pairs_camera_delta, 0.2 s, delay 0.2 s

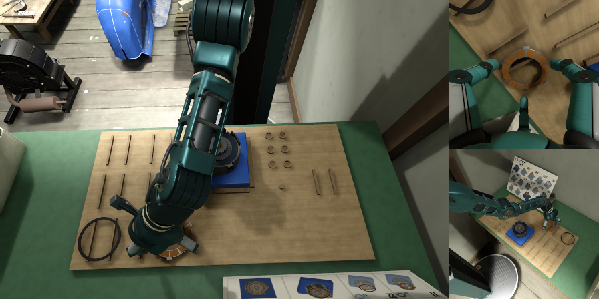R -127 193 558, -3 46 89, 84 -47 28, 99, tips 0 -58 152, 50 29 153, -50 29 152. Base. Camera 1450, -1 -46 -89

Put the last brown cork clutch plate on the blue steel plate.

position x=+0 y=+4 z=+15 rotation rx=-0.4 ry=-2.6 rz=+2.7 grip=+1 thumb thumb_x=+0 thumb_y=+0 thumb_z=+0 index index_x=+0 index_y=+0 index_z=+0 middle middle_x=+0 middle_y=+0 middle_z=+0 | base forward=+0 left=+0 turn_left=+0.0
